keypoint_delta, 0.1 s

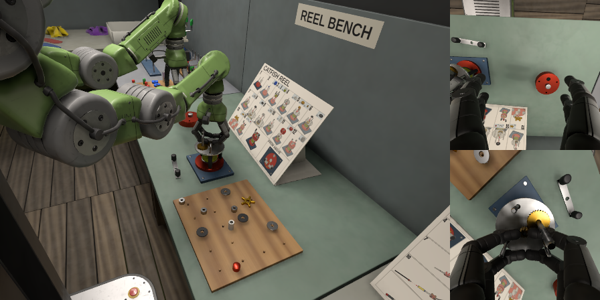R -19 494 751, 0 100 0, -98 0 18, 9, tips 18 -13 130, 18 12 131, -18 7 128, -18 -6 128. L -153 389 923, 0 100 0, -44 0 90, 126, tips 18 74 147, 18 -74 147, -18 -74 147, -18 74 147. Base. Camera 588, 3 57 82, 100 -6 0

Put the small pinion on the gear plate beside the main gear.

R500500500505500499496500501t500498500i500502500m500502500r500498500 L500500500500500500500500500 B500500500
